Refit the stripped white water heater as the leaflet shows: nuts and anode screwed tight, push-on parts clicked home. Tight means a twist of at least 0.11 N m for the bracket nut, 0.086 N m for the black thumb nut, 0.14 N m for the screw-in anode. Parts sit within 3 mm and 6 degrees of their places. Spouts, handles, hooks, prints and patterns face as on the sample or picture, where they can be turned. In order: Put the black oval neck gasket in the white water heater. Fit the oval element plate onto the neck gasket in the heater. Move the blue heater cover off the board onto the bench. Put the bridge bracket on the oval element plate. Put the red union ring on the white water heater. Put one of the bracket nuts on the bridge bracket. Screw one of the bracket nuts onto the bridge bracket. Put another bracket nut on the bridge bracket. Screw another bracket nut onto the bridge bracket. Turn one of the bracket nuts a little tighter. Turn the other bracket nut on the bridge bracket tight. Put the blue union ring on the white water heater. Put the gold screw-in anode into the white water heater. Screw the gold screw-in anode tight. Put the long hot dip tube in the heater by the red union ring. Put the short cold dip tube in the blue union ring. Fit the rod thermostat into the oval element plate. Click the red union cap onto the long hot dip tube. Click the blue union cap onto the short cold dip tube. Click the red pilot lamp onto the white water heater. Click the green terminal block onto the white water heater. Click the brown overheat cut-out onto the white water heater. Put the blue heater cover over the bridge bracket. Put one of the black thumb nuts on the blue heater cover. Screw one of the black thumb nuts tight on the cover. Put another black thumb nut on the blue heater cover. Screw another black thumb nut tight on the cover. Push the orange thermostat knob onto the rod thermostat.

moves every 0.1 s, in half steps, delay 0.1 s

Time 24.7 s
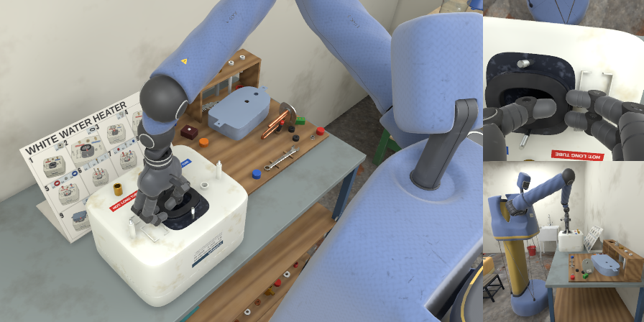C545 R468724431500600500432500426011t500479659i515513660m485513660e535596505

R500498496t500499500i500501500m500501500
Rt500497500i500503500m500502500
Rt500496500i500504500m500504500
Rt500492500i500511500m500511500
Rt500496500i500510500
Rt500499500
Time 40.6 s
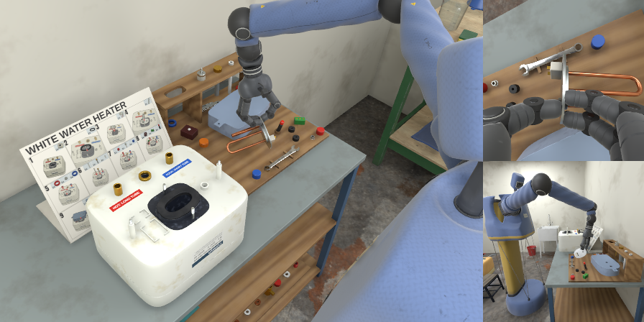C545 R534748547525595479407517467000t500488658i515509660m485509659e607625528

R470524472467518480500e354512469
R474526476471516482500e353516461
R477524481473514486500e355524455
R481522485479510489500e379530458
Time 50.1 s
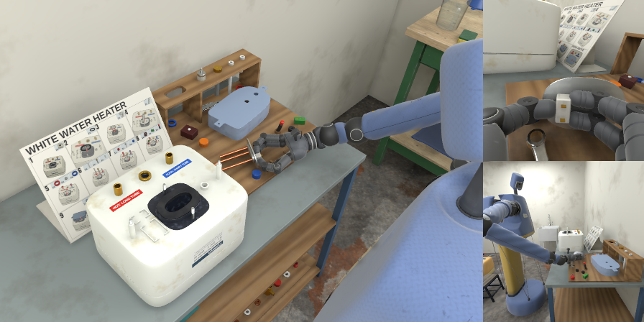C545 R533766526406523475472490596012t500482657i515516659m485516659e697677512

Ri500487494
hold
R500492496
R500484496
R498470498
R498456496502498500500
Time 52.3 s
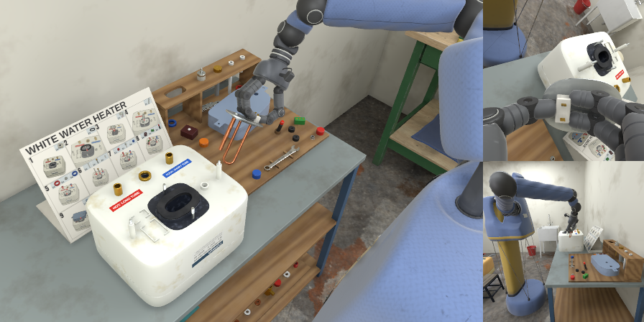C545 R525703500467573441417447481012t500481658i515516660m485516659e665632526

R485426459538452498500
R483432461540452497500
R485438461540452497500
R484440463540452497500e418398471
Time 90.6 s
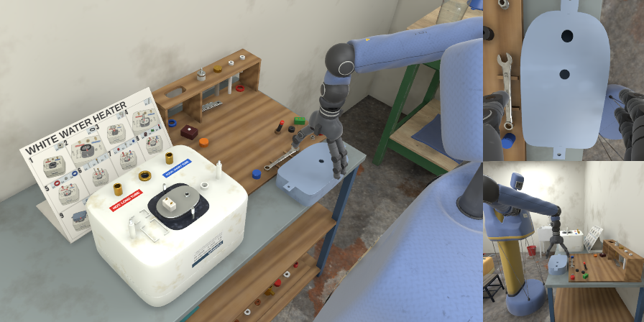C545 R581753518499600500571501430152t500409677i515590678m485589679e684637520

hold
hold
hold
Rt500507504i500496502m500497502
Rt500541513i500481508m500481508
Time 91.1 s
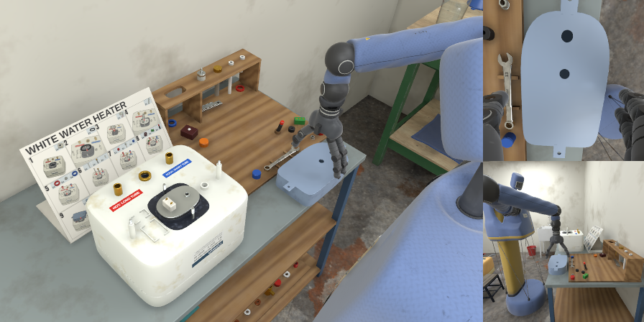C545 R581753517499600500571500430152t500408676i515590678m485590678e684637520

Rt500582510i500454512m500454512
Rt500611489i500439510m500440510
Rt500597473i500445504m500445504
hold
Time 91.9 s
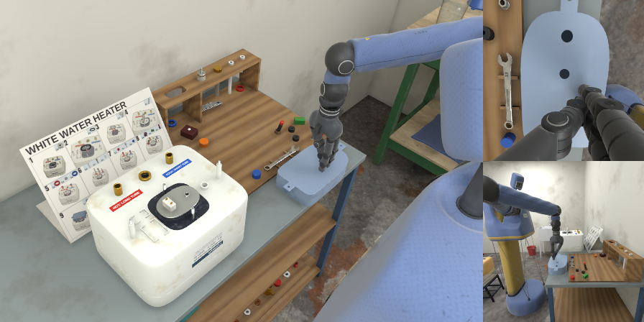C545 R581753517499600500571500430000t500526674i515532691m485532692e684637520

R498470498
R496464504500510504500t500516487m500489499
R493472514501526508500i500488499m500488499
R489482523499540512500t500519485i500489499m500491499
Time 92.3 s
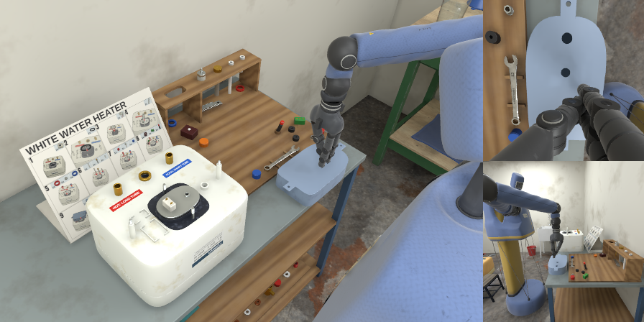C545 R581748519497600500567502426000t500524675i515531692m485531692e685636519

R488492531497550514500t500519485e537512484
R488498535497556516500t500519484e539514481
R486498535499558518500t500518485i500490499m500490499e537520482
R486496533499556518500t500519483e535520482
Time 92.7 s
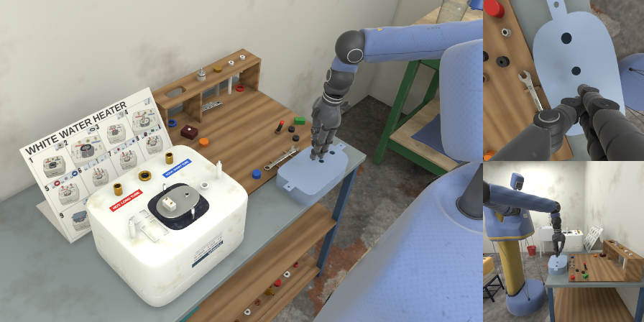C545 R577747527485599502529506405000t500524674i515531692m485531692e694639515

R486496531499556518500t500523480e535516482
R486496533499556518500t500523479
R484496533499556518500t500518483i500491499
R484498535499558518500t500521481
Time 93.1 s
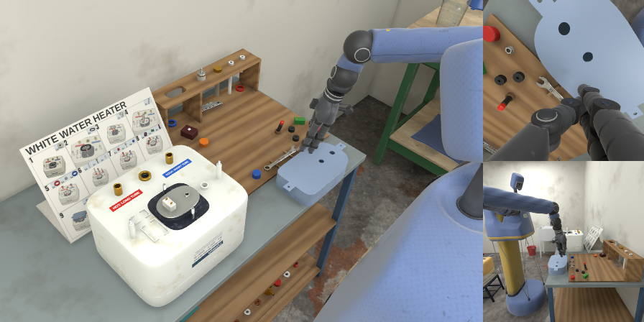C545 R574747534476597507492506400000t500525673i515531692m485531692e698641513

R484498535499558518500t500518483m500491499
R484498533499556516500t500517484
R484496533499556516500
R479498545495554518500t500518483i500493500m500492500e500504500
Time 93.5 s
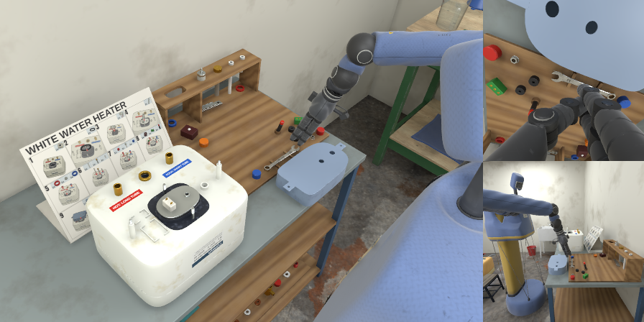C545 R571747542470594518451500413000t500524672i515530692m485530691e701644512

R472498566491548523500t500517484e496502502
R463500585489540523500t500517483m500493500e485502509
R462506591489530519500
R463510587487530519500t500517484i500492499m500491499
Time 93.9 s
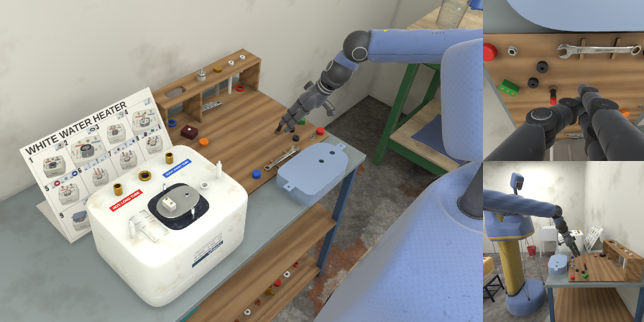C545 R563748561462590522424484437000t500523672i515530692m485531692e696644514

R469510574486538525500i500492499m500490499
R470508570484546529500m500489499
R471510572482548529500t500518485i500495500m500489499
R465512580482548529500i500496500m500489498e475518514
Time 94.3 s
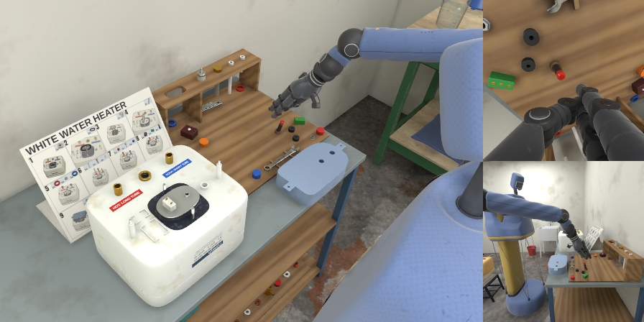C545 R556751578453585524414462467000t500522672i515529692m485530692e693648517

R461516587482548531500i500494500e469520516
R460516591484546531500t500517485i500492499m500489499e463524518
R460516593484546529500t500517485i500491499e455526521
R460514593484548529500i500493499m500490498e451528521
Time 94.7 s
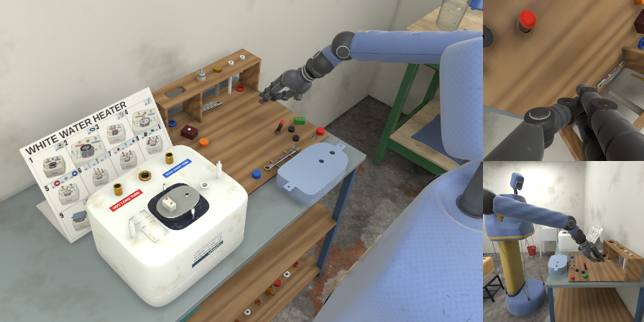C545 R549754595446579529417444499000t500522672i515528692m485529692e687650519

R460516593484548529500t500516487i500490499
R459516585484542527500t500517486i500490499m500490498
R461516575487536523500t500517487m500490497
R464516556493526516500t500518487i500493499
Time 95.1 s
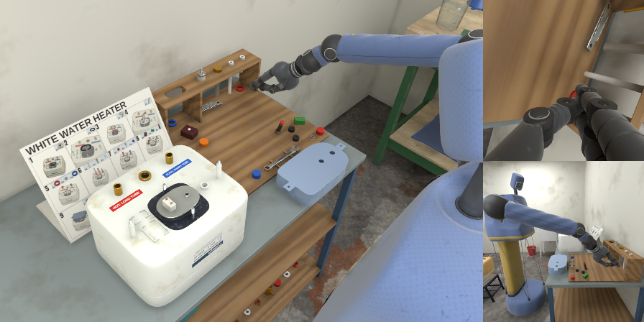C545 R540758616442572538436431533000t500521672i515528692m485529692e676656524

R466516536499514508500t500517487i500492499e449522515
R477512518500504502500t500516487i500488499m500491498e461510511
Rt500514488i500494500
R498498496t500517487m500487498
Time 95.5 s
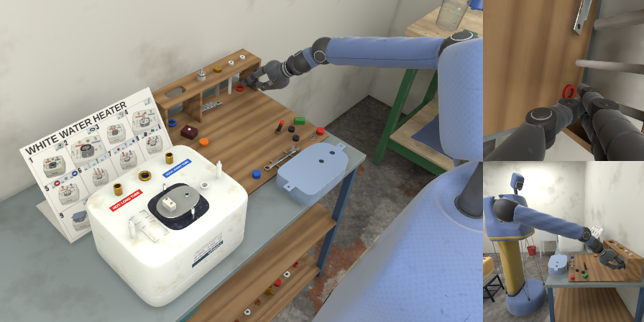C545 R534762623442570541443429540000t500524671i515531692m485527690e666660527

Rt500519484i500490499m500491499
Rt500515488i500489498m500488498
Rt500517487m500491499
Rt500515489i500487499m500488499
R498502498t500517487i500487498m500491500
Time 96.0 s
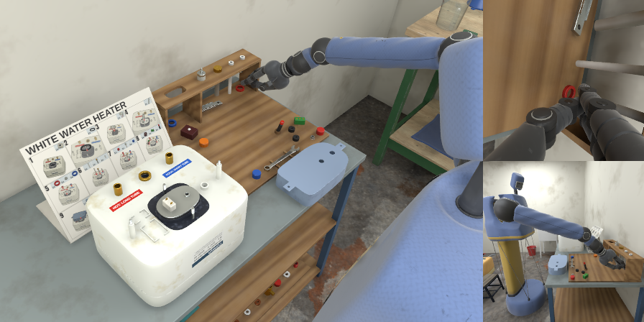C545 R534762623442570541442429540000t500523672i515531692m485527690e666660527

R494516500t500515489m500490499
R488530505t500517487i500491499m500490499
R482538507t500514489i500489499m500490499
R479530511t500515487i500488499
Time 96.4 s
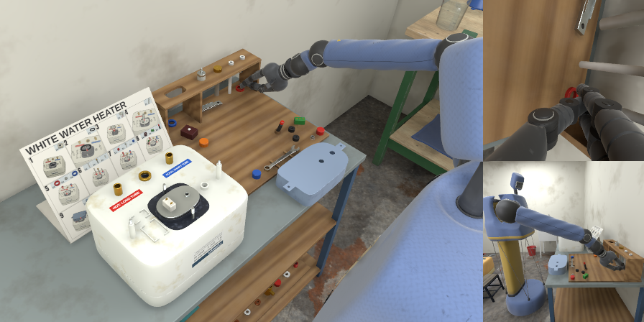C545 R532766624442570541442429540000t500524672i515529691m485529691e664663527

R473514514t500515487i500490499
R475502516t500518484i500492499m500490499
R483502509t500514488
R492508503t500516486i500490499
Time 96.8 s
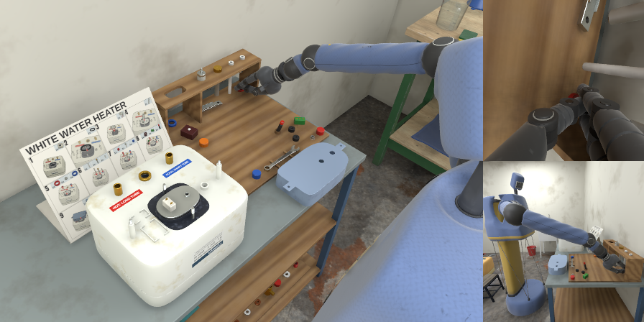C545 R527771627442570541442429540000t500525671i515530692m485530692e656666529

R498512498i500489499m500490499e480506503
R500508498t500513489i500489499e484506503
R500500498t500515488i500490499
Rt500516487i500491499
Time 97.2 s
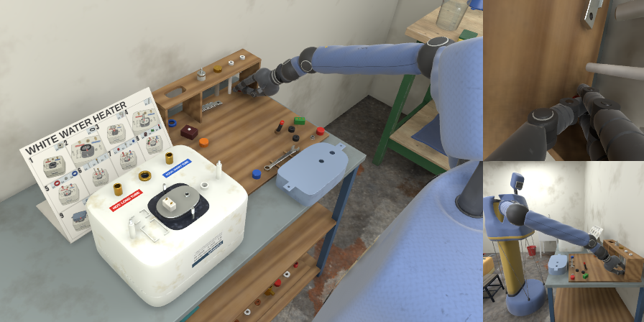C545 R526774628442570541442429540000t500524671i515530692m485530692e654667529

Rt500519485m500491499
Rt500514489
R500498496t500516487i500490498
R500502496t500516488m500490499
R507504492t500514488i500488498
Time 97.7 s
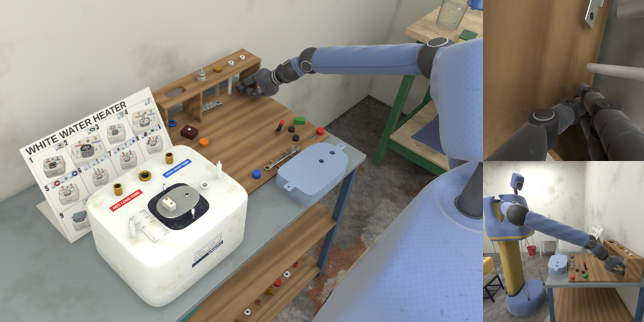C545 R526774628442570541442429540000t500525671i515530691m485531692e654667529

R523502482t500515488i500488498
R538502473t500513490i500488499
R548502467t500515487i500488499m500489498
R550502463t500516487i500487499m500487498
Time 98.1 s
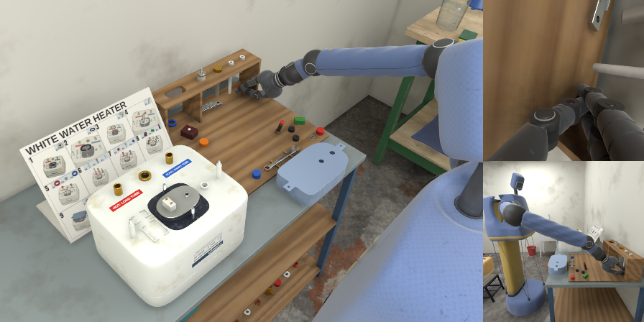C545 R530774625441570541443428540000t500526671i515530691m485533692e659667528

R552502463t500515489i500485498m500485498e547494487
R552502463t500517488i500484498m500483498e545492487
R550502461t500518487i500483498m500482498
R552504461t500519486i500483498
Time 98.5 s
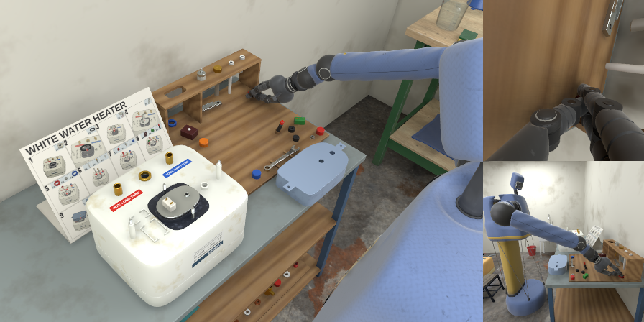C545 R541774618441569542443428539000t500527671i515531691m485532691e671665525

R554502462t500518487m500481498
R550502465t500517488i500482498
R546502465i500483498m500481498
R532488474t500515487i500483499m500483499e525490490
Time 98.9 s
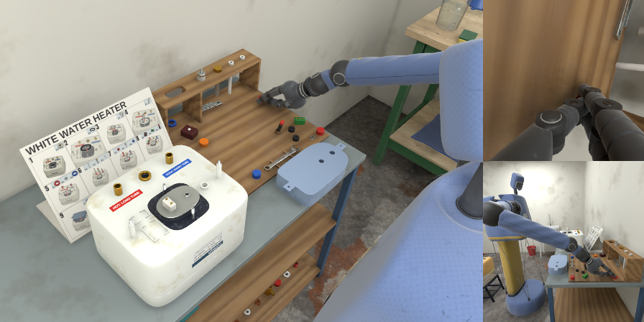C545 R551775611441569542443428540000t500528672i515533692m485534692e683664520

R513464489t500514488i500484499m500483499
R498440498
R498430498t500517487i500480498m500485499
R502444496t500518487i500484498m500484498
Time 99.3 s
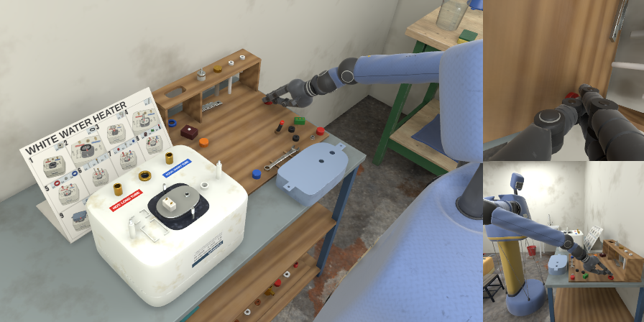C545 R555767608441570541443428540000t500525673i515532692m485533692e690660518

R502468498t500519487i500484498
Ri500483498m500486498
Rt500518488i500481498m500489499
Rt500517488i500481498
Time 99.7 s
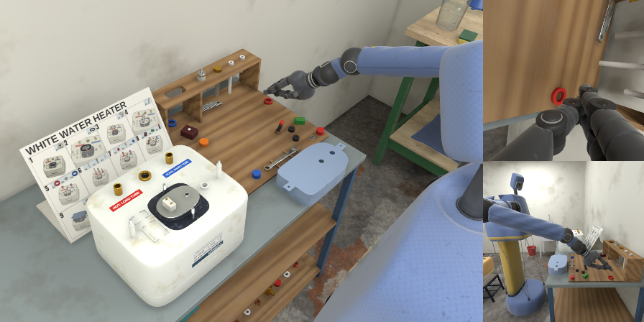C545 R556761608442570541442429540000t500526673i515533692m485531692e691659517

Rt500516487i500482498m500490499
R498496496i500483498
R483496491t500516486m500488499
R463496486502502502500t500516486m500490499
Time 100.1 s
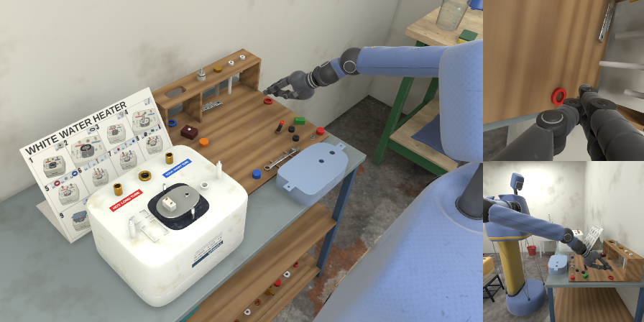C545 R555762608442570541442429540000t500526673i515533692m485532692e691659517

R440498478502506504500t500516485e459506519
R422498471504508504500
R408496466504508504500t500518483
R403500462504510504500t500522480m500493500
